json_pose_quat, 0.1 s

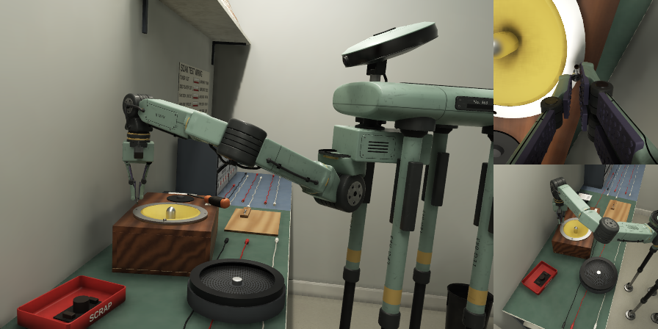R 788 -77 180, 0 0 -100, 99 15 0, 8. Base. Camera 618 1108 462, -11 -98 -15, -99 10 7
{"arm": {"position": [0.788, -0.077, 0.180], "rotation": [0.002, -0.651, -0.759, -0.001], "gripper": 0.008}, "base": [0.000, 0.000, 0.000]}

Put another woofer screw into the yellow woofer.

{"arm": {"position": [0.789, -0.077, 0.163], "gripper": 0.005}}
